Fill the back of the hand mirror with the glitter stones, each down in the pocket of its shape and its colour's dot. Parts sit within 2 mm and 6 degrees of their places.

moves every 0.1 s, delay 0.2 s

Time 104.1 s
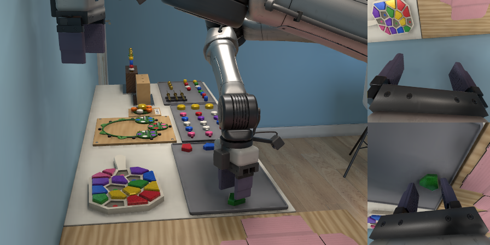C518 R530619495499600500551500414047e530536568 L460538460500600500486500401094e511503397

hold
hold
R500505500
R501509501
R501508500
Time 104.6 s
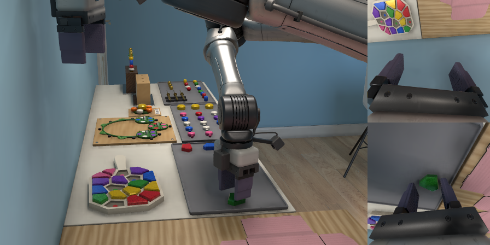C518 R530619495500600500551500414047e530537568 L460538460500600500486500401094e511503397

R500505500500500500486
hold
R500501500500499500500
R500500500
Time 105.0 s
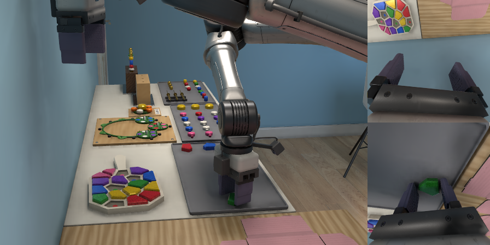C518 R531622495500600500551500414047e530539568 L460538460500600500486500401094e511503397

hold
hold
hold
hold
hold
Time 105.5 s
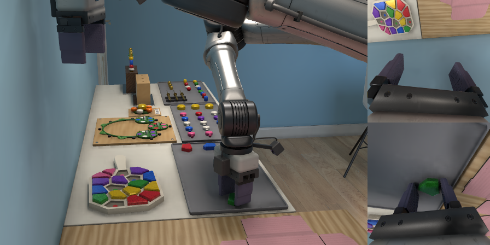C518 R531622495500600500552500414047e530539568 L460538460500600500486500401094e511503397

hold
hold
R500493500500500500492
R498486501500501500500
R488482502500508500500
